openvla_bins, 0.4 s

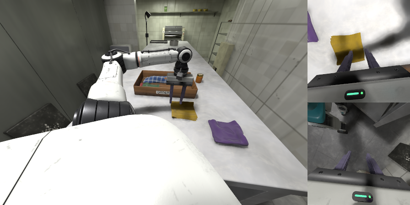R 323 414 -20, 0 79 61, 95 -19 25, 61. L 132 -8 613, 0 79 62, -99 -8 10, 48. Base. Head 72 38. Camera 443, 0 -79 -62

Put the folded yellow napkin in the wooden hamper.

128 128 128 128 128 128 121 128 136 134 128 125 126 96 128 128 128 128 128
